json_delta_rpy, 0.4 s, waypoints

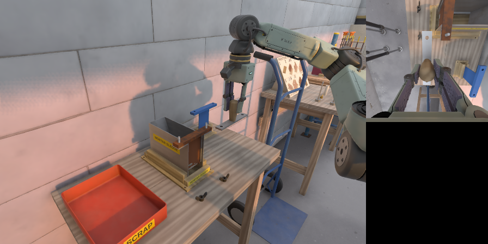R 600 -47 253, 0 0 -100, 100 1 0, 30. Base. Camera 251 545 527, 64 -63 -45, -70 -71 0

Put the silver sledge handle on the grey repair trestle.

{"arm": {"position": {"x": -5.0, "y": -50.9, "z": -136.7}, "rotation": {"roll": -0.1, "pitch": 0.4, "yaw": -0.1}, "grip": 0.17}, "base": {"forward": 0.0, "left": -0.2, "turn_left": 0.0}}
